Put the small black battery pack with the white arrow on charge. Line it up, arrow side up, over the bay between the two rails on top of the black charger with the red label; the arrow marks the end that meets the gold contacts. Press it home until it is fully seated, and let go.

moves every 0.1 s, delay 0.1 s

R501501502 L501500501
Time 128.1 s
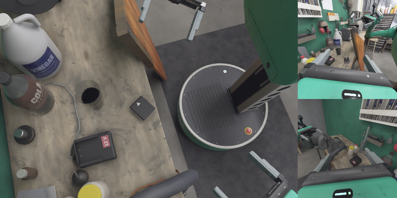C574 R512633330468522408407474526110e498688438 L548649253434515574575518563110e643714216

R501499502 L501499502
R501495501e499492499 L501495502e499491497
R501489501e499487499 L501490502e499486498
R501485502e500482499 L502485501e499481498
R501480502e499478499 L502480501e498477496
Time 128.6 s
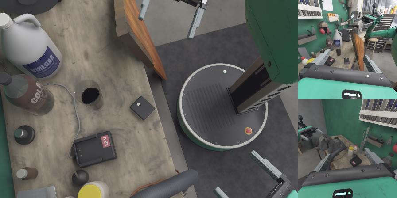C574 R512630330468522408407474526110e498686437 L548645253434515574575518563110e643711216

R501476502e497474497 L501475502e497472494
R501475501e497473497 L500474502e497471493
R501478501e498475498 L501478501e498474496
R501480502e499477499 L501481501e499477498
R502481502e499478500 L501481502e499477498
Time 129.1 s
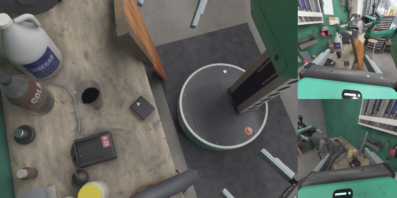C574 R512617330468522408407474526110e497673437 L548632253434515574575518563110e643698215

R502480502e499477500 L501480502e499476497
R501479502e499477499 L501479502e498475497
R500479502e499477499 L501479502e498475497
R501480501e499477499 L502479502e499475497
R501480501e499477499 L502479501e499476497
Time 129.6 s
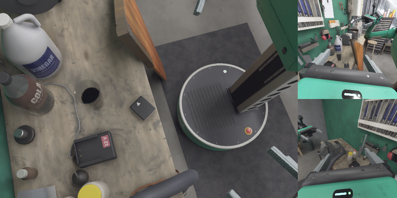C574 R512605330468522408407474526110e497662437 L548621253434516574575518563110e643687215

R501480502e499477499 L501480501e498476497
R501481502e499478500 L501481502e498477497
R501482502e499479500 L501481502e499477497
R501481502e499479499 L501481502e499477497
R502482502e499479499 L501482501e499478498
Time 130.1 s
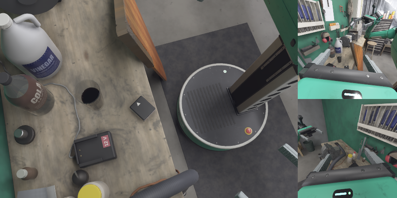C574 R512594330468522408407474526110e497650437 L548609253434515574575518563110e643676215

R502482501e500479499 L501482501e499478498
R501482501e500479500 L501482502e499477498
R501484502e501481501 L501484502e499479500
R501489502e502486502 L502488502e500484501
R501494502 L502494502
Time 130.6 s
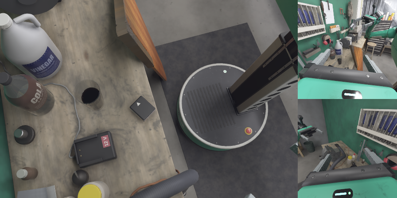C574 R513584330468522408407474526110e498640437 L548600253434515574575518563110e643665216

hold
hold
hold
hold
hold
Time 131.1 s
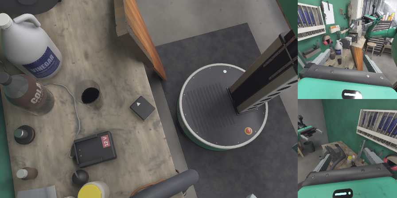C574 R512583330468522408407474526110e498638437 L548599253434515574575518563110e643664216

L498500505496500504500
L494501509490501509500
L488503514481502517500
L483505519474504524500
L479509524469505526500
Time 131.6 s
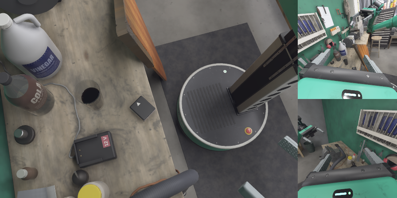C574 R513583330468522408407474526110e498638437 L544600257433518572571544555110e640664215

L477513526466505526500
L478516526465505525500
L478519525465507525500e479494494
L479522524465509523500e478494495
L480525524464510522500e479493494
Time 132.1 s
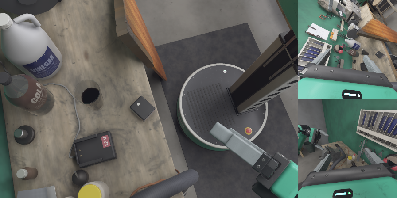C574 R513583330468522408407474526110e498638437 L531608270430529565539592501110e629662213

L481527522464511521500
L482528521464512521500
L483528520465514520500
L484530519465515519500
L485531518465516518500
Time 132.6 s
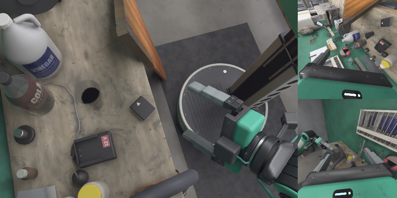C574 R512583330468522408407474526110e498638437 L520622281429543556495577436110e620660211

L486532518465518518500
L486533517465520517500
L486533517465521516500e477500502
L487533516466522516500e477500504
L488534516467524515500
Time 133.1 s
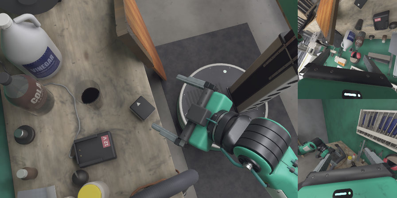C574 R512583330468522408407474526110e498638437 L511640290432555549450514415110e610659211

L489535515468525514500
L490535514468526514500
L490535513468528514500
L491535513469530514500
L491535513470531513500
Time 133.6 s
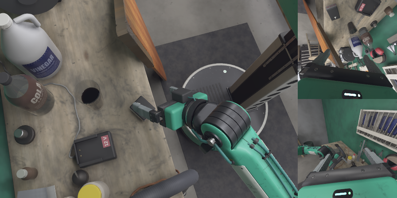C574 R512583330468522408407474526110e498638437 L504659298439566544421454460110e600657212

L492536512470532512500
L492537511471533512500
L493537511472534512500
L494536510474535512500
L494537509474536511500
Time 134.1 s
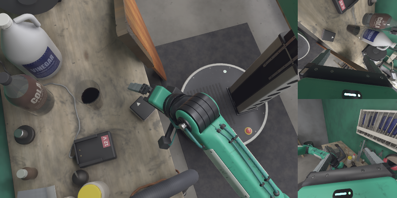C574 R512583330468522408407474526110e498638437 L499679304449576539435436541110e590654214

L495538509475537511500
L495537509476538511500
L496537507477539510500
L496537506477540510500
L497536505478540510500
